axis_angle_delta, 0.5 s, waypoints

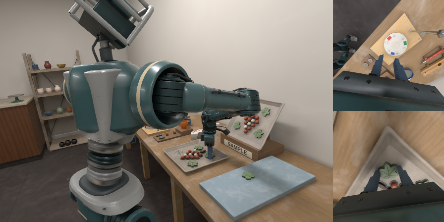R 485 -97 19, 0 1 -100, -90 -44 -1, 49. L 590 460 222, 1 -1 -100, 99 17 1, 30. Base. Camera -327 -569 528, 70 66 -27, 66 -75 -8

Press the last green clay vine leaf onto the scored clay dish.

right position: 0.0 0.0 0.7; rotation: 0.90 0.42 0.11 0.2; gripper: 5.1
left position: 0.0 0.0 0.0
base: 0.0 0.0 0.0
